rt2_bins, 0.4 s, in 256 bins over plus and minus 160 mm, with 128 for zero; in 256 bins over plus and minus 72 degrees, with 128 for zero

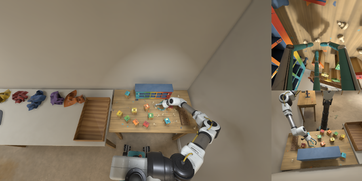R 599 -215 873, 21 39 -90, -90 44 -2, 30, tips 0 -21 200, 19 11 200, -19 11 200. Base. Camera 46 -5 2041, 54 5 -84, 8 -100 -1

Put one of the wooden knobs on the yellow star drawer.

0 128 129 122 128 128 126 211 128 128 128 128 128 128 128 128 128 128 128 128
